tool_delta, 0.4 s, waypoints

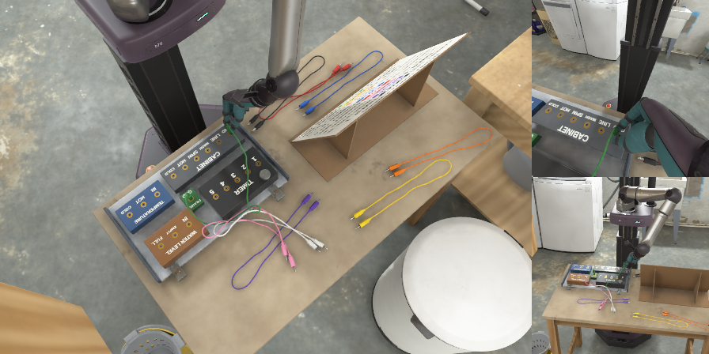R -151 1087 598, -29 86 -42, -63 16 76, 0, tips 12 36 126, 16 56 127, 7 45 63, -10 43 56, -22 41 51. Base. Camera 1149, -5 92 38, 100 5 0

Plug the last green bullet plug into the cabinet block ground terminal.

R495501500t502512496i502489497m500500502r500500502l500500500 B501500500
